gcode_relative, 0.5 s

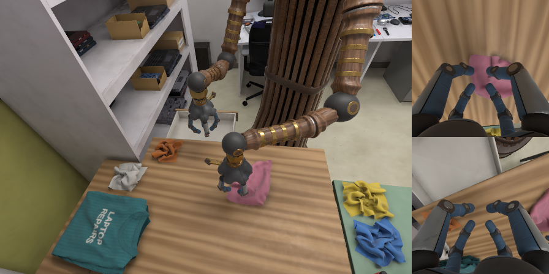R 586 -66 937, 0 0 -100, 50 87 0, 44, tips 0 -32 179, 32 0 179, 0 32 179, -32 0 179. L 687 236 880, -2 0 -100, -25 -97 1, 45, tips 0 32 178, 33 0 179, 0 -33 179, -32 0 179. Base. Camera 1010 542 1699, -38 -55 -74, -74 66 -11

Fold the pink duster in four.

T1 G91 G1 X-0.4 Y0.0 Z0.3 A0.0 B0.0 C0.0 S44.5
T2 G91 G1 X10.9 Y-2.3 Z-3.4 A-0.1 B0.1 C2.5 S45.6
